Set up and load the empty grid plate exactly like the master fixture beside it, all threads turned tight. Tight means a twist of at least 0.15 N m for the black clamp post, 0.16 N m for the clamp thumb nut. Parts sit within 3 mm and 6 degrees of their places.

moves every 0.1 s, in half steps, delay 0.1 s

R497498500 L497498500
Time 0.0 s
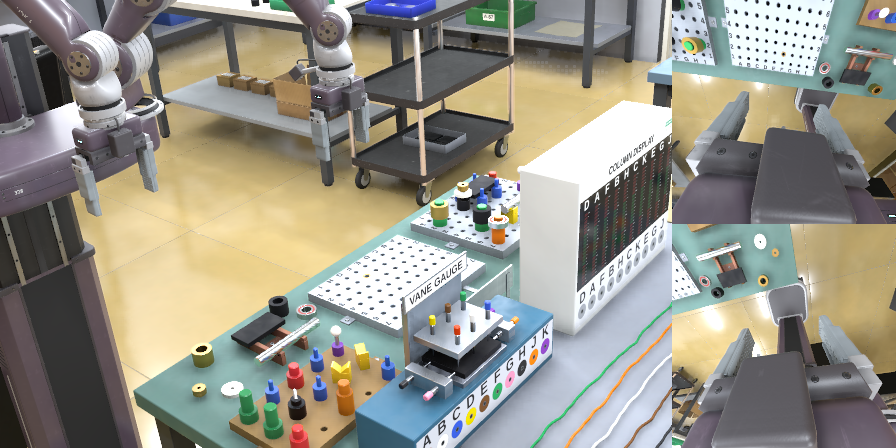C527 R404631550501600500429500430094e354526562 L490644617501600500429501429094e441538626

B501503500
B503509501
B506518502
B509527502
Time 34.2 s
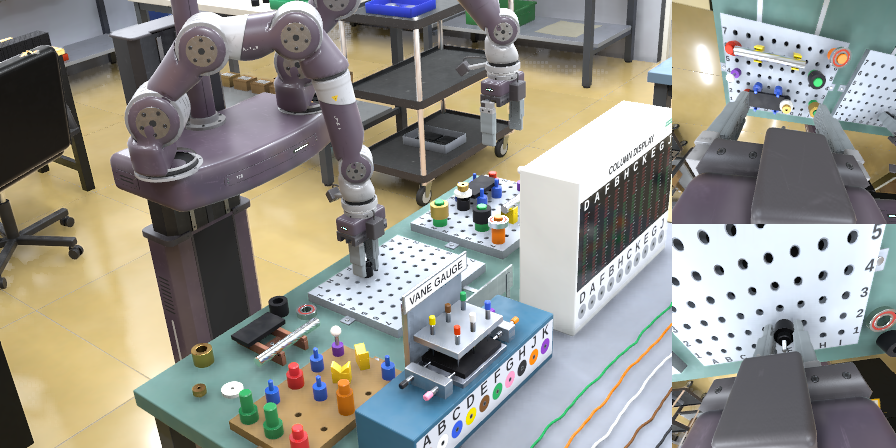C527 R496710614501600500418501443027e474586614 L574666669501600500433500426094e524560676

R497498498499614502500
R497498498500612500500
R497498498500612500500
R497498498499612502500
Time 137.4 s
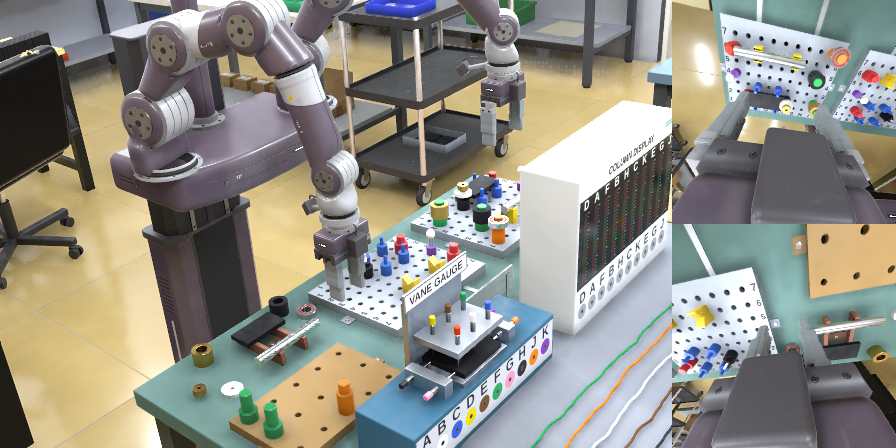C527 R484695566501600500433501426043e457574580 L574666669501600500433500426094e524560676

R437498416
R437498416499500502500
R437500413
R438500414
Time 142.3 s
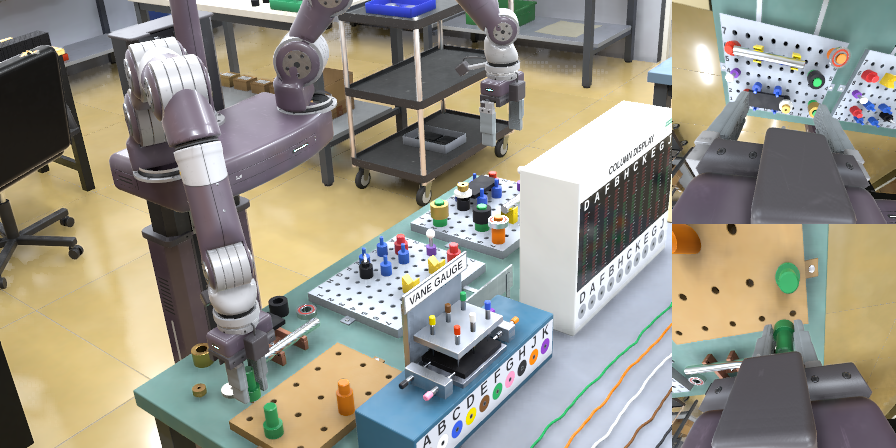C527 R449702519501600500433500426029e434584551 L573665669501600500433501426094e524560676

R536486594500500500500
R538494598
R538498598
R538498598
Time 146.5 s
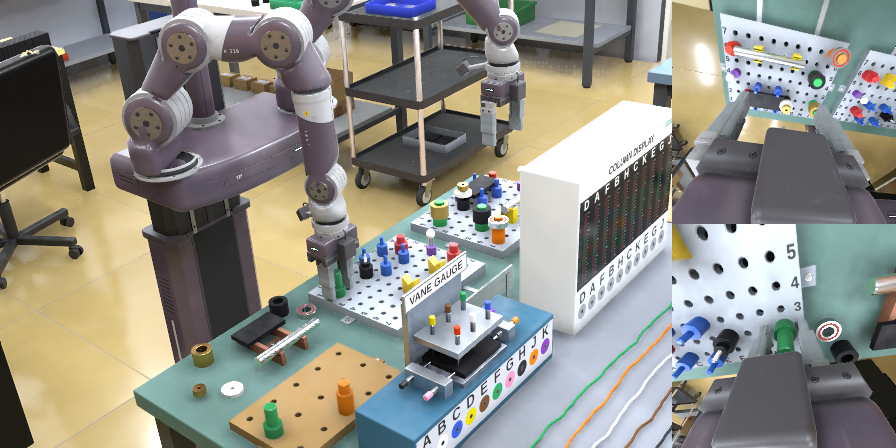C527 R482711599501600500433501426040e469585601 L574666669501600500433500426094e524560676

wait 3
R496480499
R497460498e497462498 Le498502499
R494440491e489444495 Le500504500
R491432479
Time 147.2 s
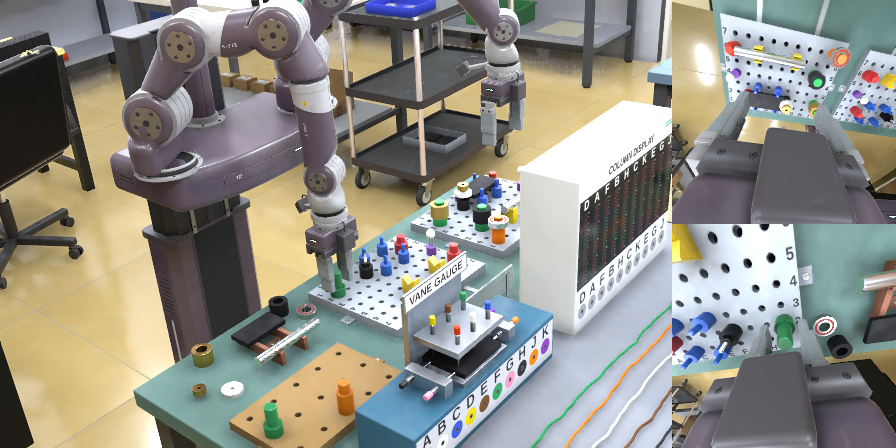C527 R482703598501600500433501426040e467577600 L574666669500600500433500426094e524561676

R481454444
R472484411500500503504
R470498395
R469500392
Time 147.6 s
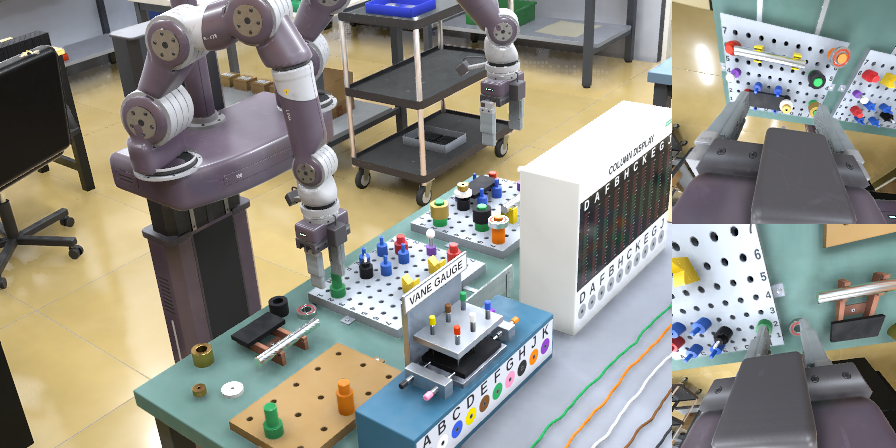C527 R477697581501600501433501426044e460572588 L574666669501600500433500426094e524561676

R468500393
R467498395
R468498393
R470500395
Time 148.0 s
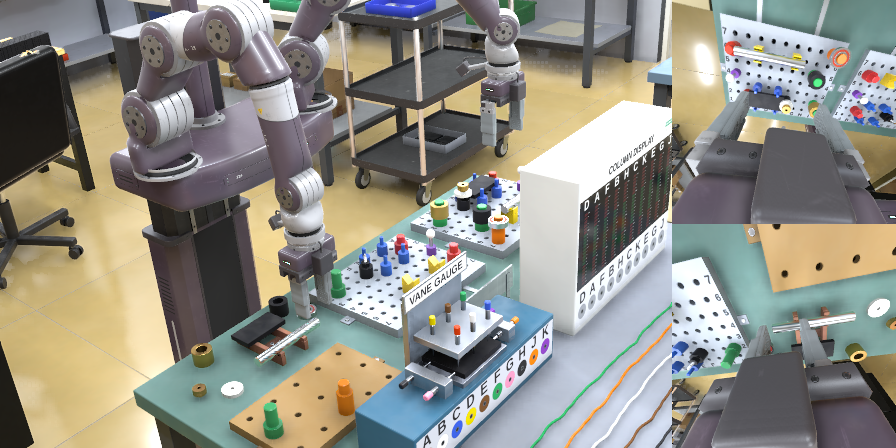C527 R471697557500600501433501426044e452574573 L574666669501600500433500426094e524561676

R469500392
R468500393
R469500392
R468500393
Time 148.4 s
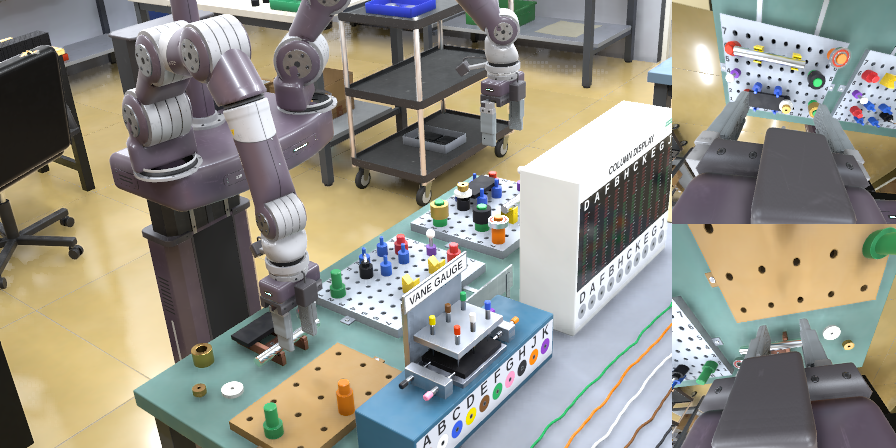C527 R464697534500600501433501426044e445578560 L574666669501600500433500426094e524561676

R468500393
R470500395
R472500401
R476502414
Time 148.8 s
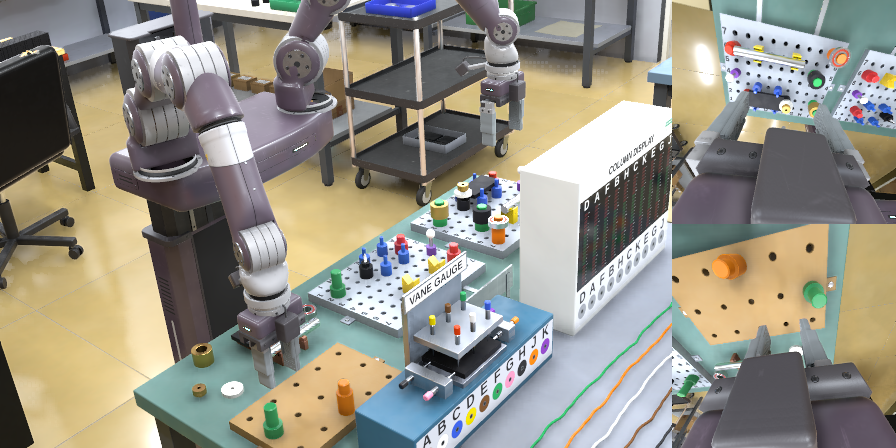C527 R458697511500600501433501426044e438586550 L574665669501600500433500426094e524561676

R483508438
R488512465
R495508487
R497502498
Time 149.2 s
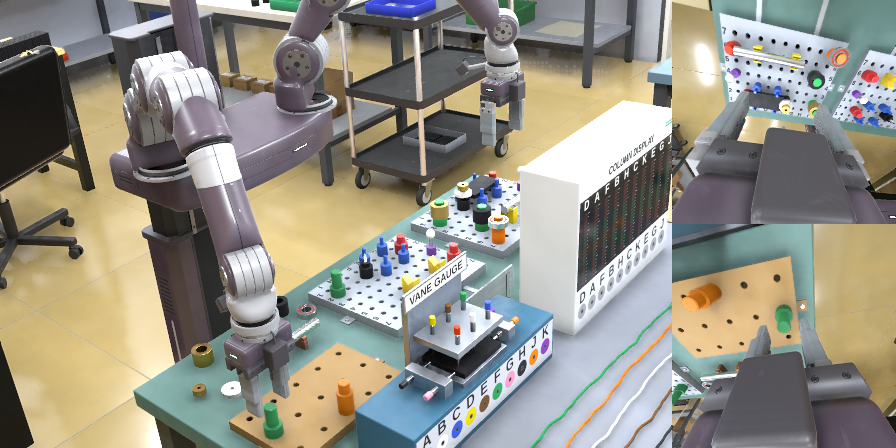C527 R456699502500600501433500426044e436592546 L574665669501600500433500426094e523561676

hold
hold
R499498502
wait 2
R499498504
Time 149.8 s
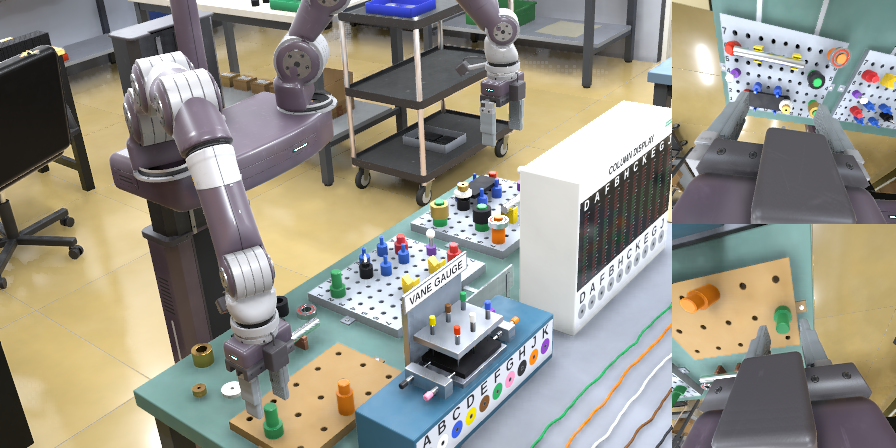C527 R456699502500600500433500426044e436591546 L574665669501600500433500426094e523561676

hold
hold
hold
R500512500
R503530500
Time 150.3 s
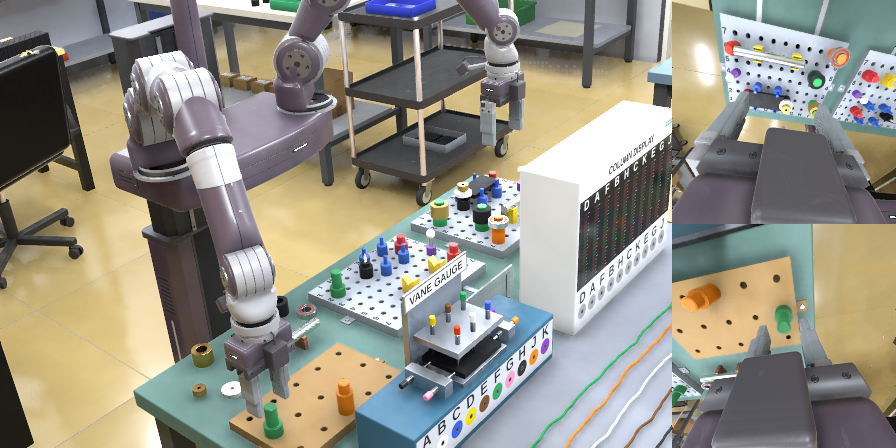C527 R456700502500600500433500426044e437592546 L574665669501600500433500426094e523561676

R502542501
R499546502
R497538500
R497526500
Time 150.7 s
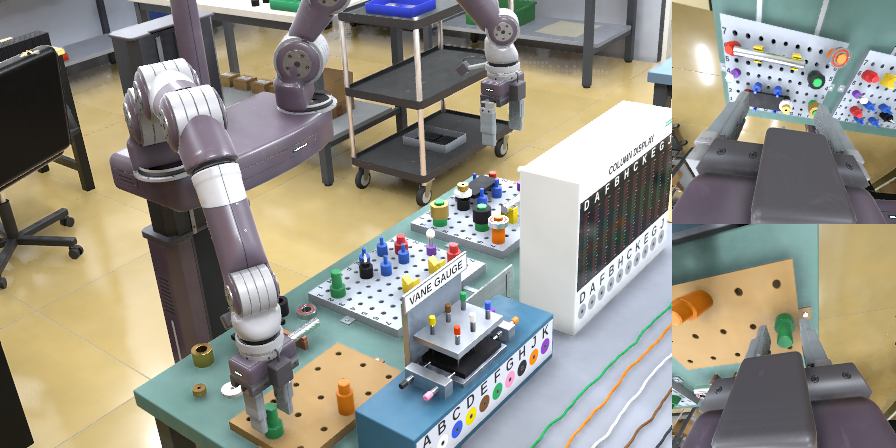C527 R456709502499600500433500426044e438600544 L574666669501600500433500426094e523561676

R499512502
hold
hold
R499498502498500499460
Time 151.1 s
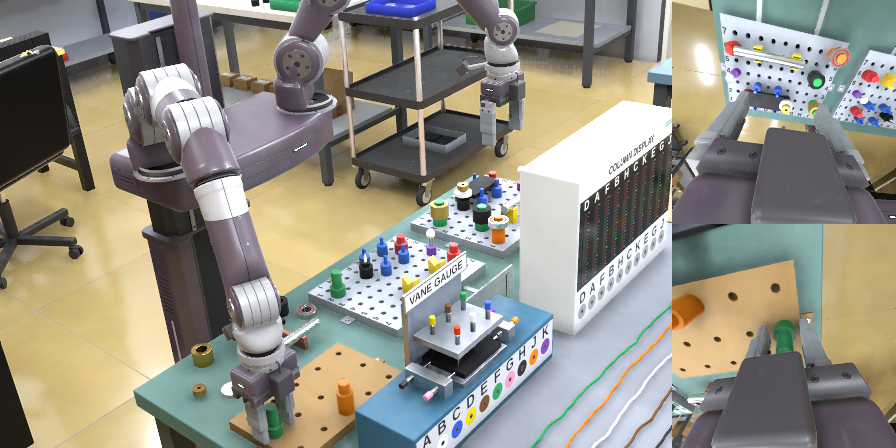C527 R456712502500600500433500426044e438602544 L574665669501600500433500426094e523561676

R499498502498500499460
R499498502500500500460
hold
hold
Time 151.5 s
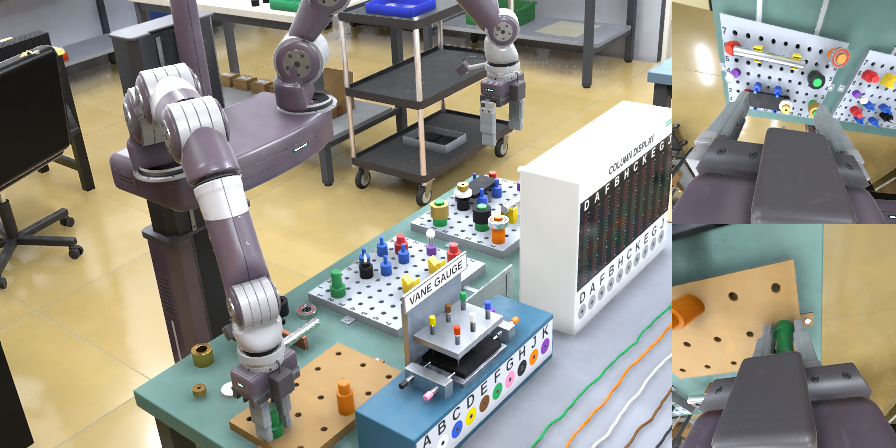C527 R456712502500600500433500426029e438601544 L574665669501600500433500426094e523561676

hold
R499482502
R501468506
R510468524
R522474548
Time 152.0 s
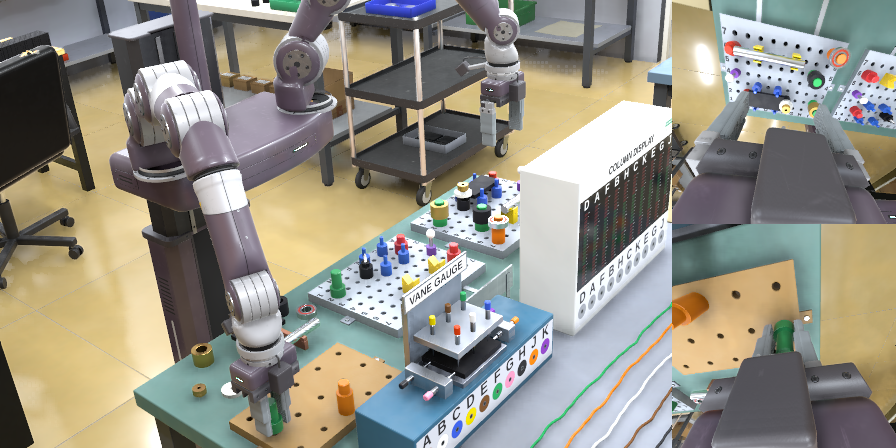C527 R457708503500600499433500426029e438596545 L574665669501600500433501426094e523561676

R535484572
R543492585
R545496591
R546498594
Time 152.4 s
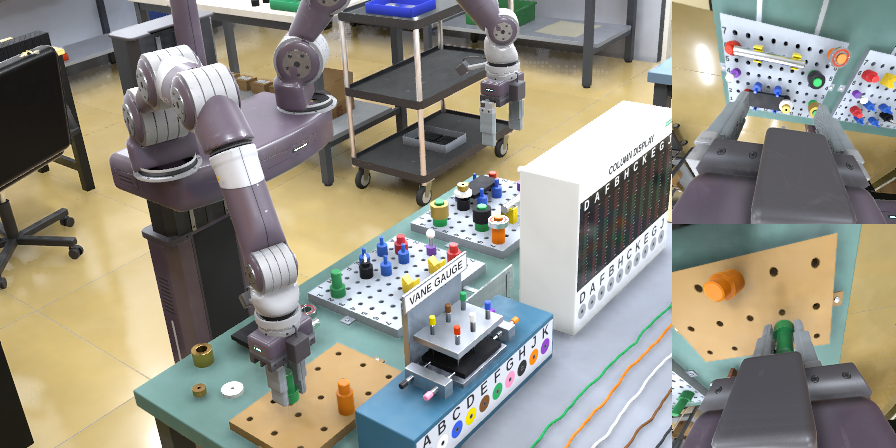C527 R465705519500600499433499426029e446589554 L574666669501600500433501426094e523561676

R544500593
R545498591
R547498593
R544500593
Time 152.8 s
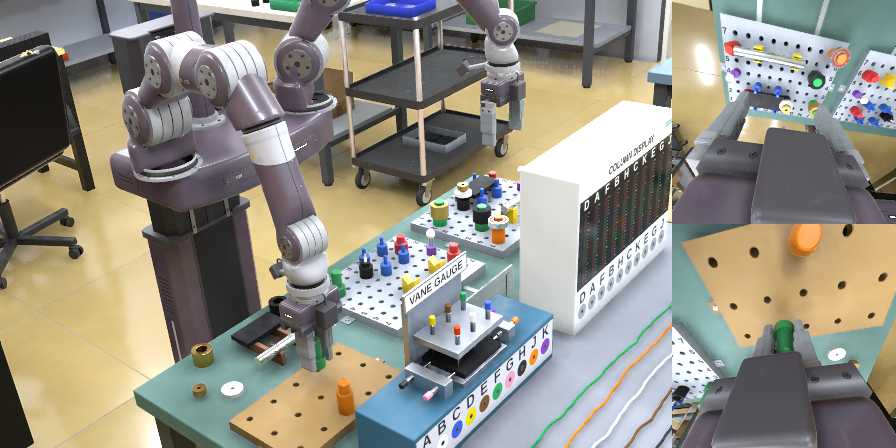C527 R476705539500600499433499426029e455585565 L574666669501600500433501426094e523561676

R545498591
R545498591
R547498593
R546500594
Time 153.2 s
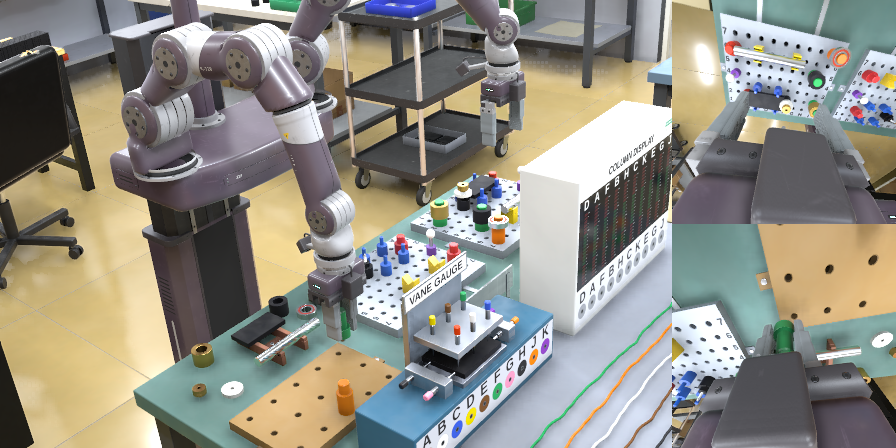C527 R487705560500600499433499426029e464584578 L574666669501600500433500426094e523561676

R545500591
R545498589
R541498584
R535502572
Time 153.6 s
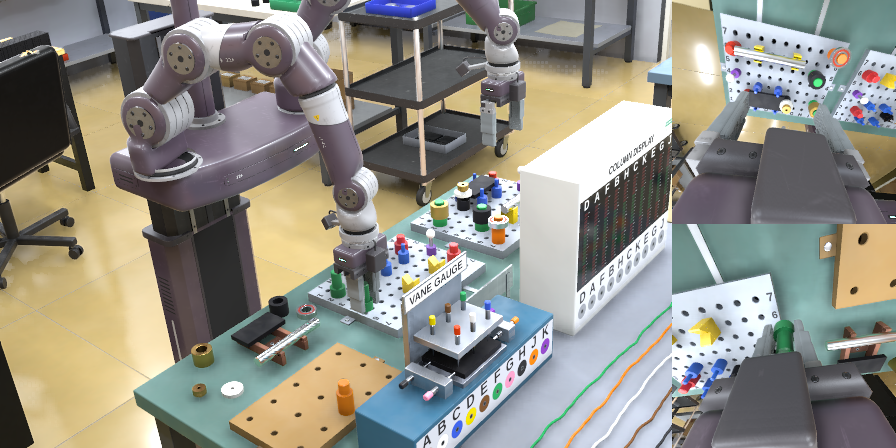C527 R497705580500600499433499426029e470584591 L574666669501600500433500426094e523561676

R524508549
R513510527
R505506511
R500502503498500499500
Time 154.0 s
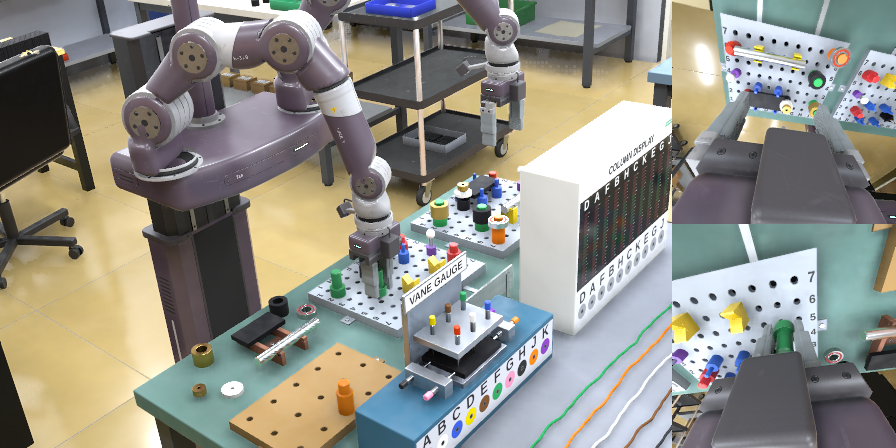C527 R502707589500600500433500426029e473586596 L574666669501600500433500426094e523561676

hold
hold
hold
hold
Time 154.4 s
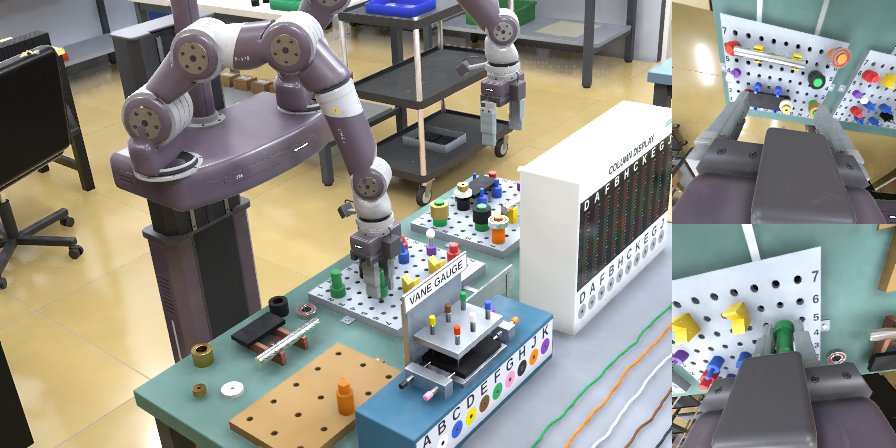C527 R502707589500600499433500426029e473586597 L574666669501600500433500426094e523561676

R497498498
hold
R497498498
hold
hold
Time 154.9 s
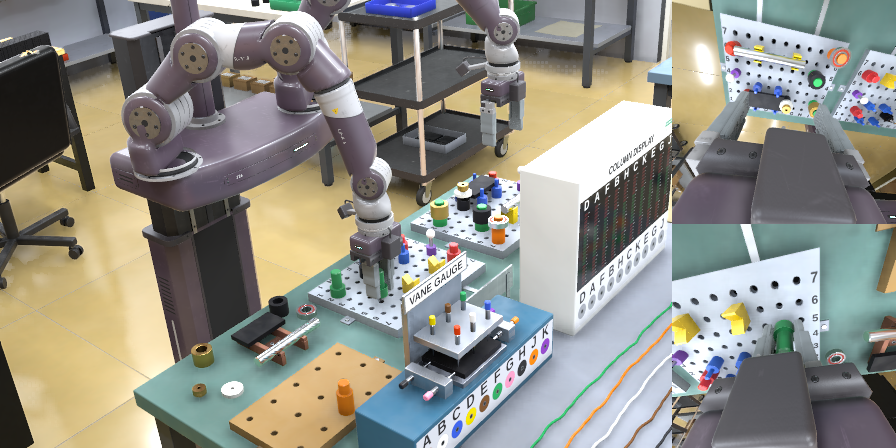C527 R502707589500600499433500426029e473586596 L574666669501600500433500426094e523561676

hold
R499500502503500500500
R500502503
R499504502502500501500
R497506500
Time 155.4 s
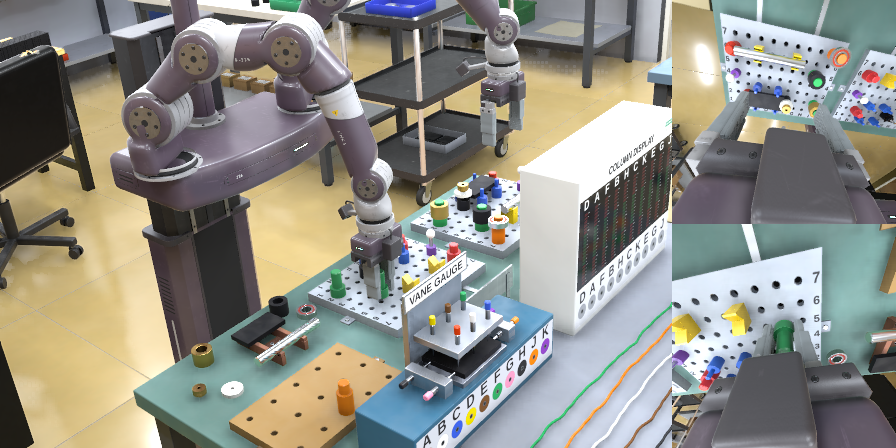C527 R502708589500600501433500426029e474587596 L574666669501600500433500426094e523561676

R497506500
R497508500
R497508500
R497510500
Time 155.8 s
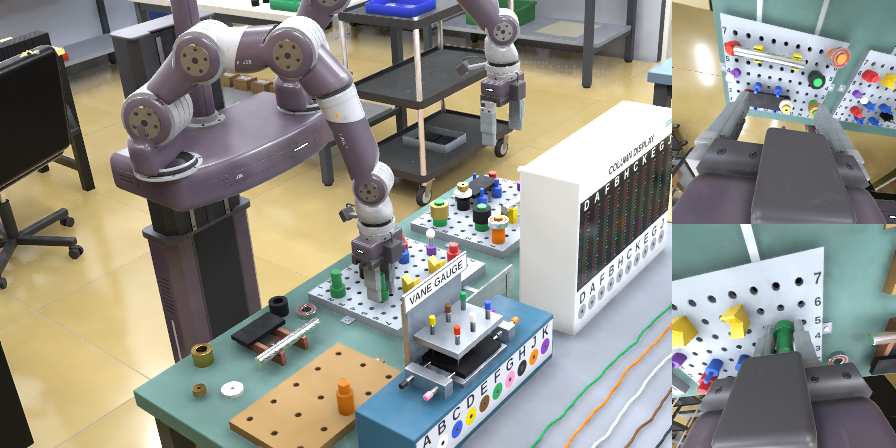C527 R502710589500600500433500426029e474589596 L574666669501600500433500426094e523561676

R497510500
R497512500
R497512500
R497510500
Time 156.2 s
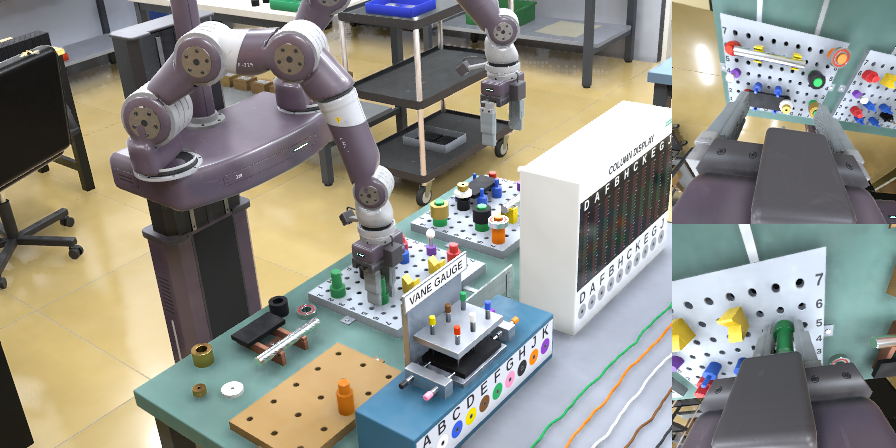C527 R502711589500600500433500426029e475590596 L574666669501600500433500426094e524561676

R497506500
R497502500500500500511
R497500500
hold
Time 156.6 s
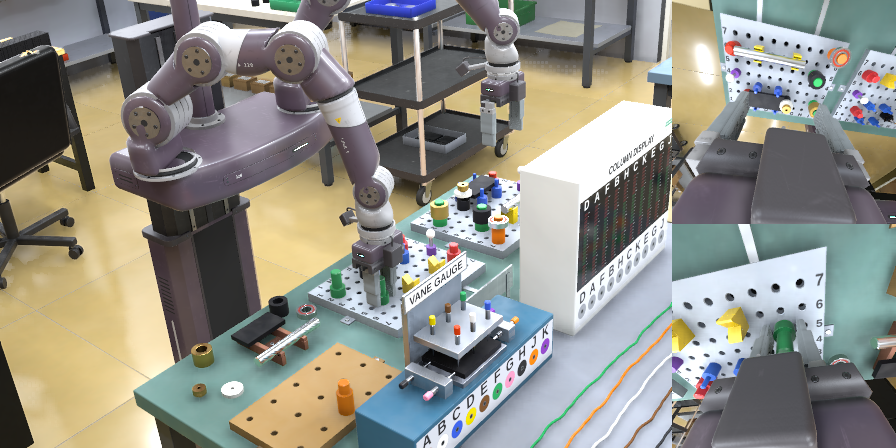C527 R502712589500600500433500426040e475590596 L574666669501600500433500426094e524561676

hold
hold
hold
hold
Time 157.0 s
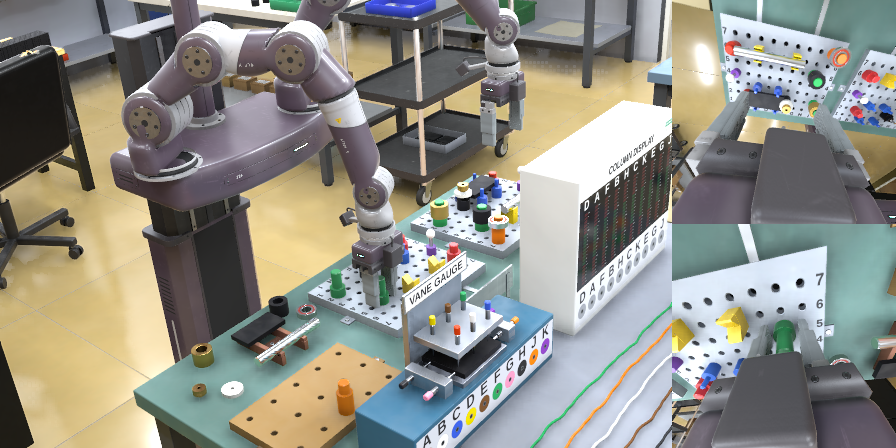C527 R502712589500600500433500426040e475590596 L574666669501600500433500426094e523561676

R498482499
R497462500
R497442500
R495430494
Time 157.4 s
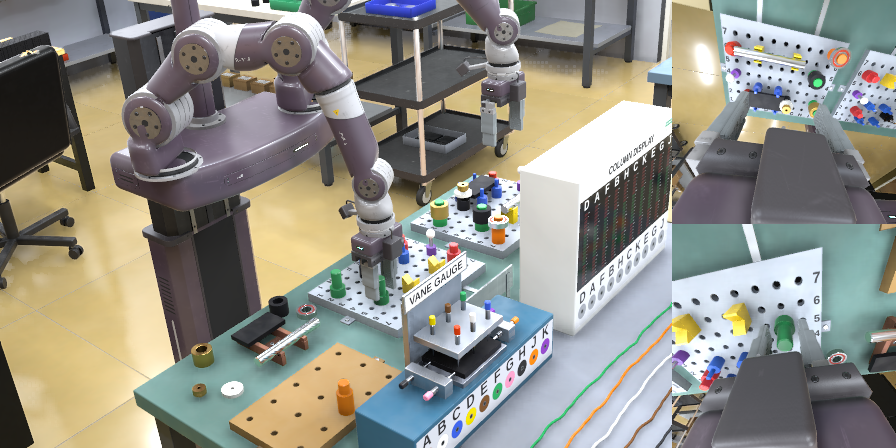C527 R502704589500600500433500426040e472584597 L574666669501600500433500426094e523561676

R489444460
R481472423
R475490404
R476498399500500500500
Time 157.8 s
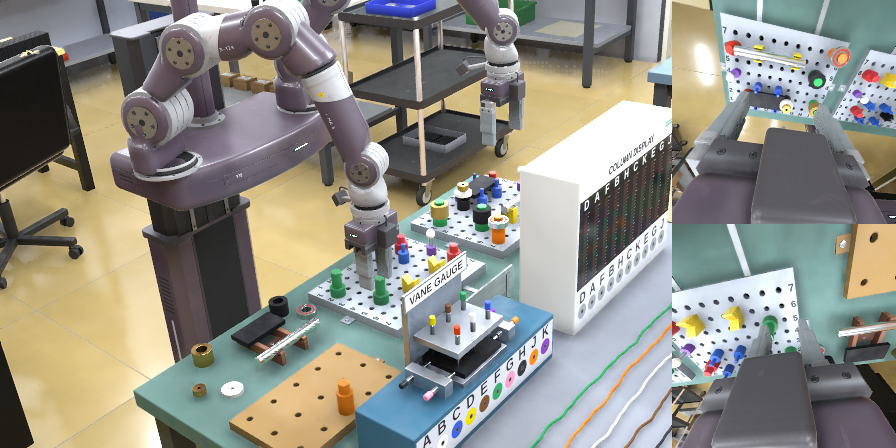C527 R499696575500600501433501426040e467578588 L574666669501600500433500426094e524561676

R473500400
R475498401
R475498401
R475500398498500499500
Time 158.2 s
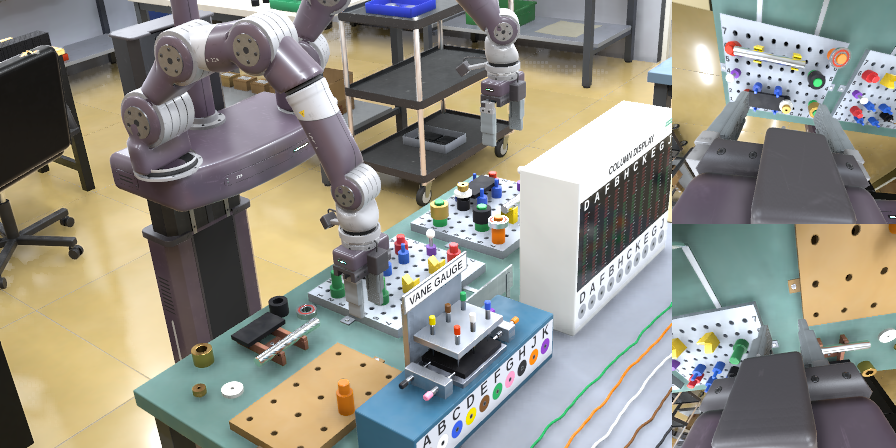C527 R494696553500600501433501426040e462581575 L574666669501600500433500426094e523561676

R473500397
R475500398
R475500398
R475498401
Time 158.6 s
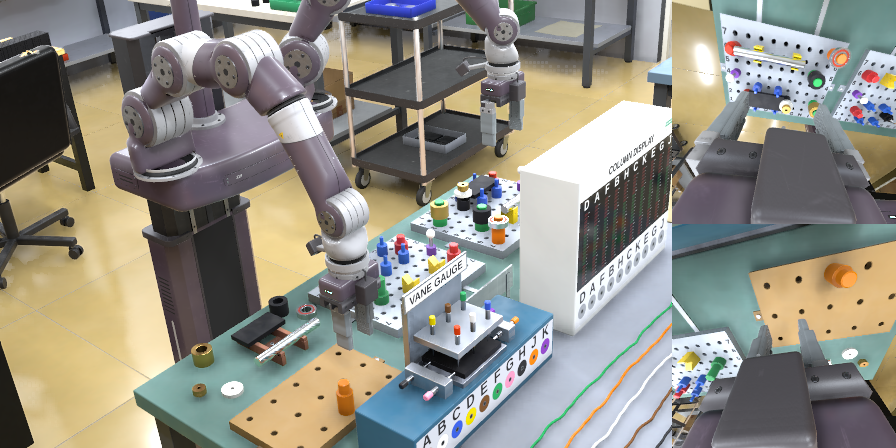C527 R489696531500600501433501426040e456586563 L574666669501600500433500426094e523561676

R476500407
R481502420
R487508446
R491512471
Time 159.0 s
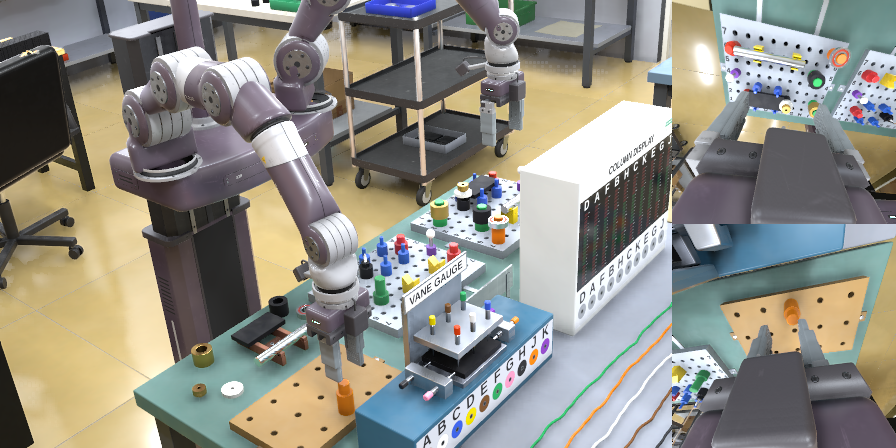C527 R485697514500600501433501426040e452593554 L574665669501600500433500426094e523561676

R494508488
R497502498
R499498502498500499500
R499498502
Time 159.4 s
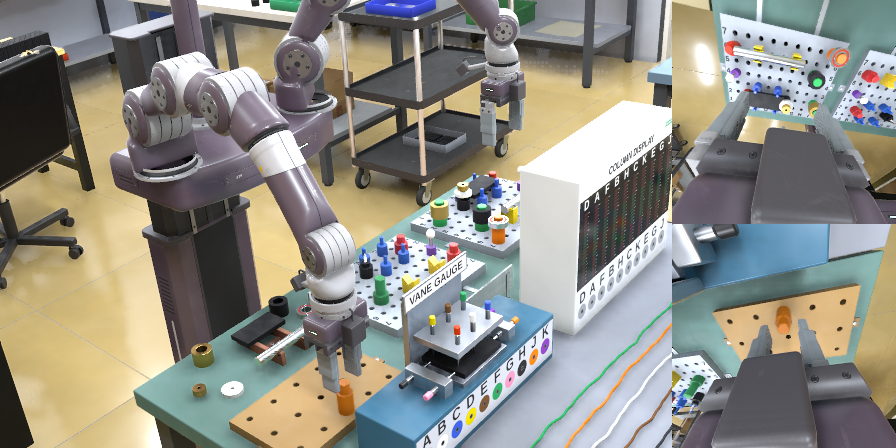C527 R484698512500600500433500426040e452595554 L574666669501600500433500426094e523561676

hold
R500500500
R500512500
R500524500
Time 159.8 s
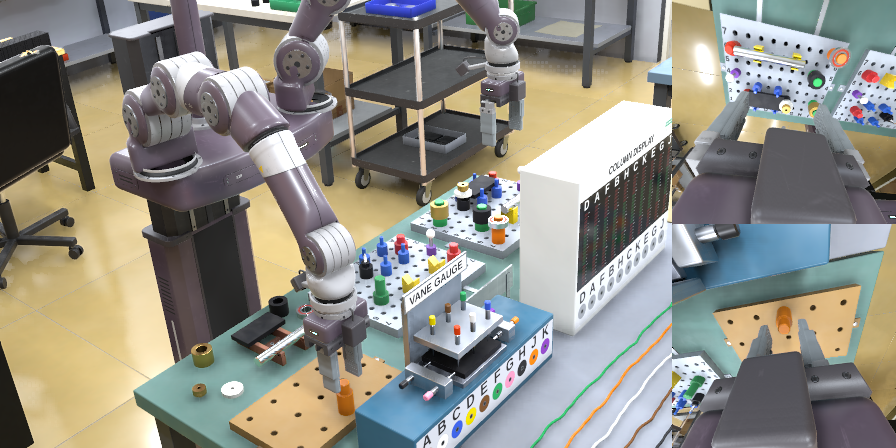C527 R485700512501600500433500426040e452596553 L574666669501600500433500426094e523561676

R500534500
R499538502
R497532500
R497522500
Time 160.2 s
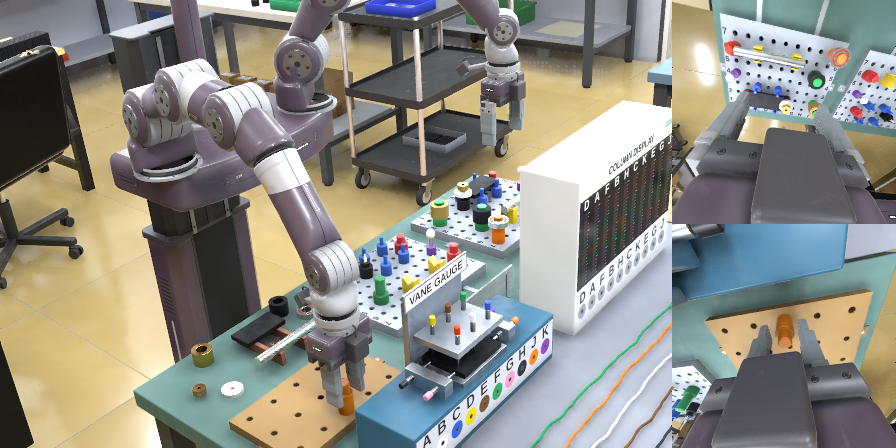C527 R485708512500600500433500426040e453602552 L574666669501600500433500426094e523561676

R499510502
hold
R497498500
R497498500500500500460
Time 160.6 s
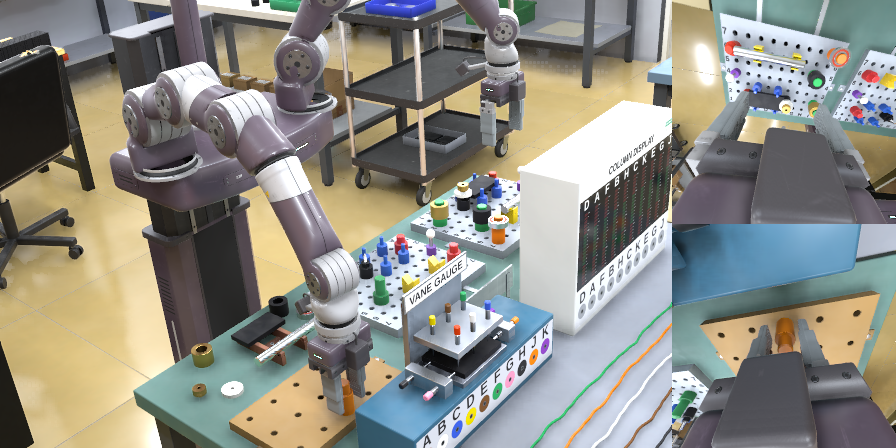C527 R485709512501600500433500426040e453604552 L574666669501600500433500426094e523561676

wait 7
R499498502
hold
hold
R499482502
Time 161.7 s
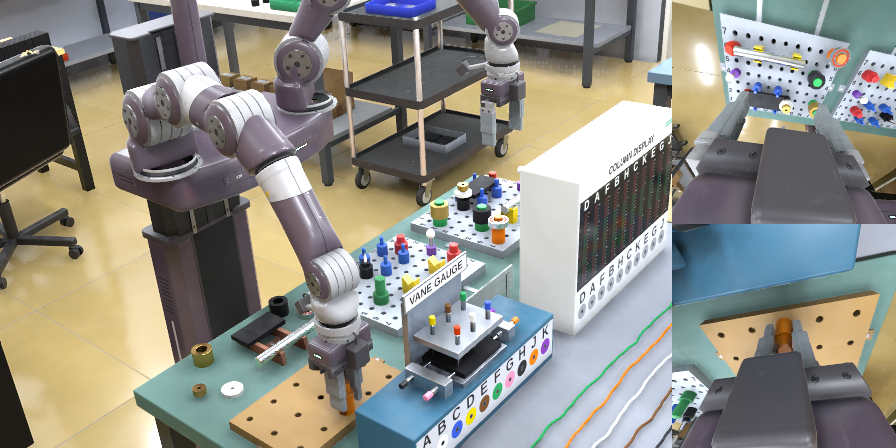C527 R485709512500600500433500426025e454604552 L574666669501600500433500426094e523561676

R500468507
R508468530
R518474554500500500500
R526482577
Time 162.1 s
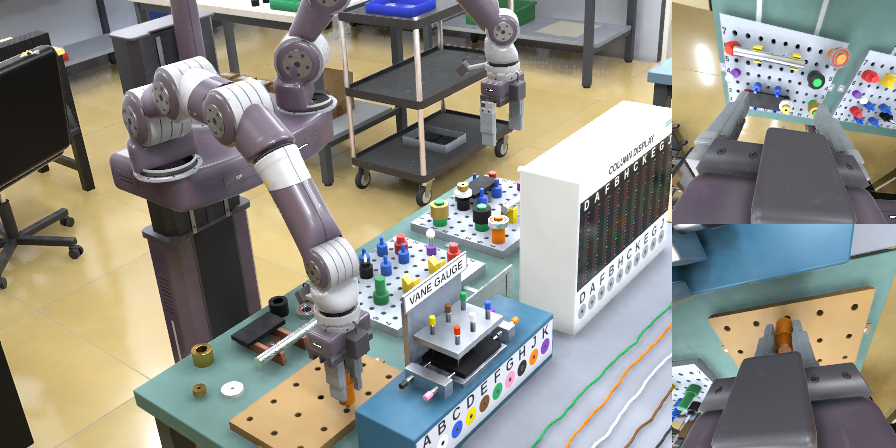C527 R486704516501600500433500426025e455596556 L574665669501600500433501426094e523561676

R531492594
R534498600
R534498600
R532498599
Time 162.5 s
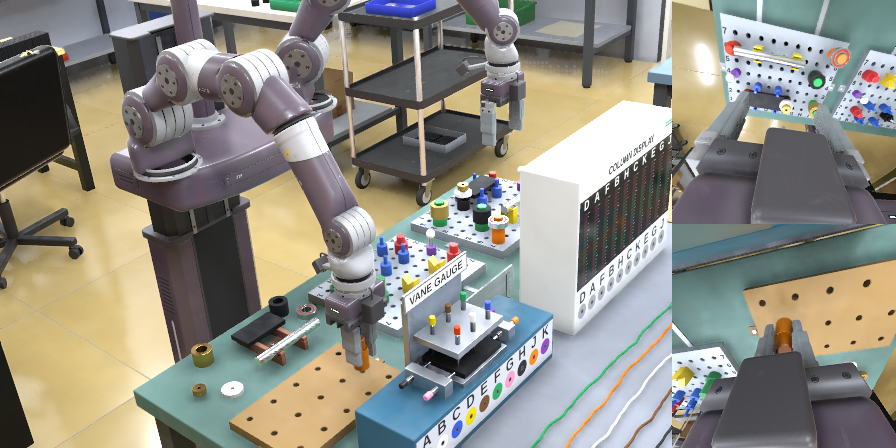C527 R494702537500600499433500426025e462590567 L574666669501600500433500426094e523561676

R534498600
R534498600
R533498598
R531500591
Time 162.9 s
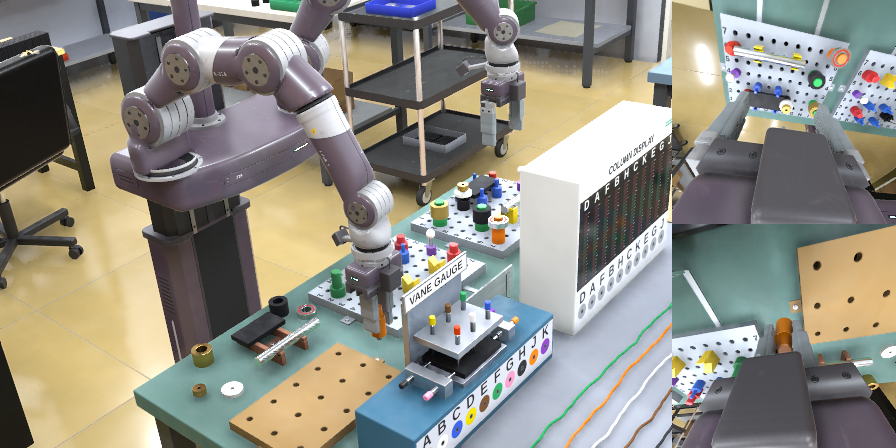C527 R502702559501600499433500426025e468587580 L574666669501600500433500426094e523561676

R526500577
R519506553
R509512529
R502508511
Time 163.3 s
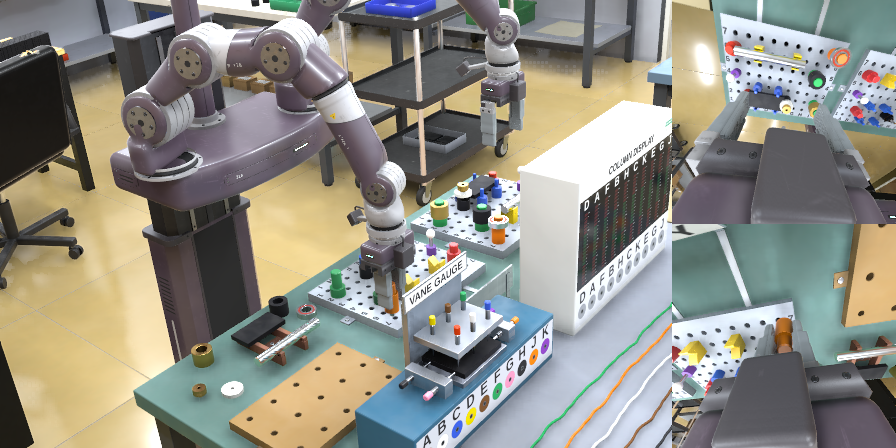C527 R507704574500600500433500426025e472588588 L574666669501600500433500426094e523561676

hold
R497498500501500498500
hold
hold
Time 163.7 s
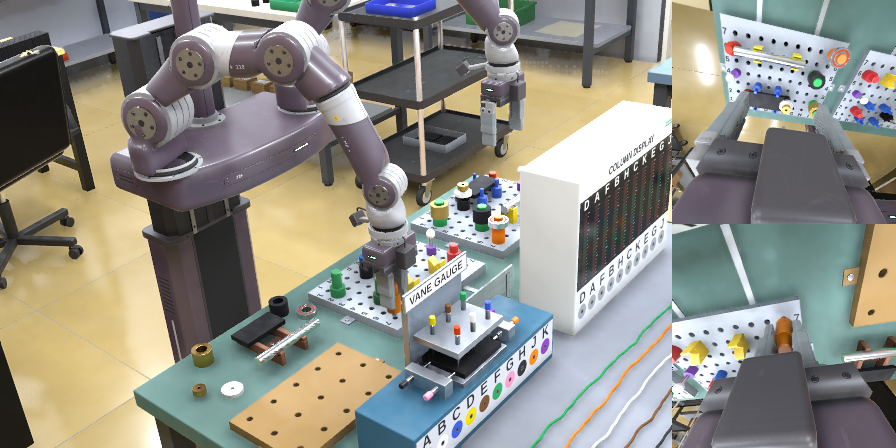C527 R508704574501600500433501426025e472588588 L574666669501600500433500426094e523561676

R497498500
R497502500
R497508500
R498510499
R498508499
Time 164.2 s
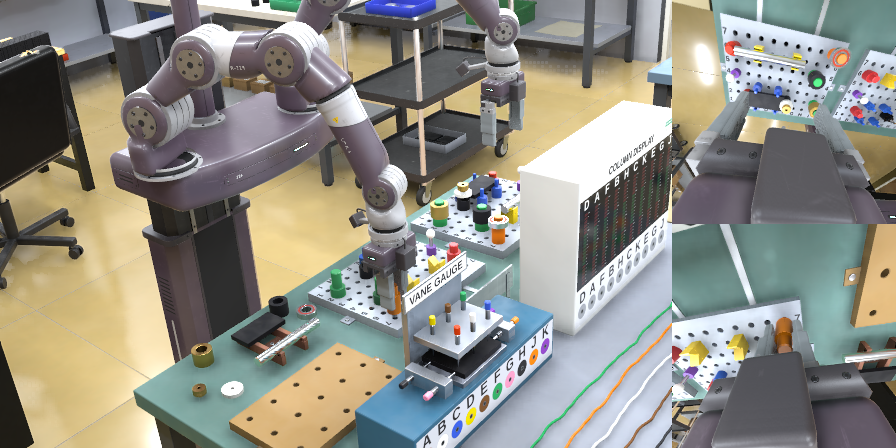C527 R508706575501600500433501426025e472589588 L574666669501600500433500426094e523561676

R497506500
R497508500
R497512500
R497514500
